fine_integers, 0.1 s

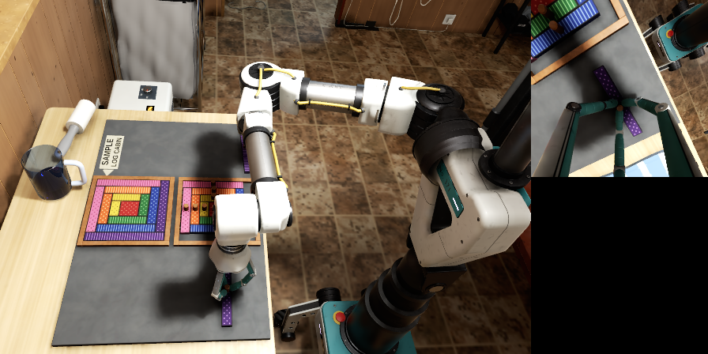R 486 33 34, 0 0 -100, -50 86 0, 9, tips 0 -10 200, 9 5 200, -11 6 199. Base. Camera 530 456 953, -13 -63 -77, -99 7 11
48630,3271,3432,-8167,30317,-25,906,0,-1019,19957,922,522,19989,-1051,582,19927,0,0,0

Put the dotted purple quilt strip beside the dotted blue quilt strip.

48655,3267,4388,-8168,30314,-25,0,0,-558,19792,270,140,19712,-488,287,19678,-6,10,1
